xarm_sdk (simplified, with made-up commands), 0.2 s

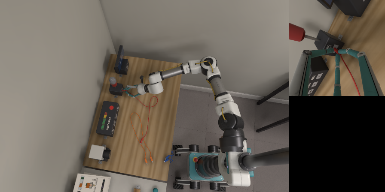R 673 -514 53, 78 -14 -61, -60 10 -80, 13, tips 0 -17 199, 8 7 200, -7 7 200. Camera 454 59 1619, 5 -32 -95, -100 -4 -4
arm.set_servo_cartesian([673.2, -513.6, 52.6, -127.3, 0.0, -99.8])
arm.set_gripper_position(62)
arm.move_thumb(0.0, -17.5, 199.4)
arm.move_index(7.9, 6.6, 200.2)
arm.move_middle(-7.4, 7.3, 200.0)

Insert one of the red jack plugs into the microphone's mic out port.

arm.set_servo_cartesian([670.3, -512.5, 49.0, -126.8, 0.0, -99.8])
arm.set_gripper_position(0)
arm.move_index(1.0, 0.9, 197.3)
arm.move_middle(-1.2, 1.1, 198.1)
